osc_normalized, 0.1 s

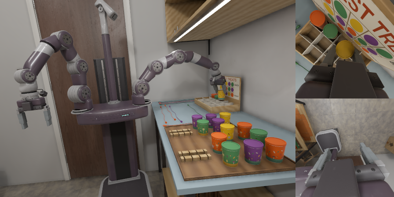R 273 -339 130, 0 0 -100, 0 -100 0, 94. L -7 805 127, -20 42 -88, 90 43 0, 54. Base. Camera 1031 80 347, -97 15 -20, 17 98 -8

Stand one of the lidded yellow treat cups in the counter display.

[0.000, 0.000, 0.000, 0.000, 0.000, 0.000, -1.00, -0.026, 0.028, -0.010, 0.000, 0.000, 0.000, -0.11, 0.000, 0.000, 0.000]
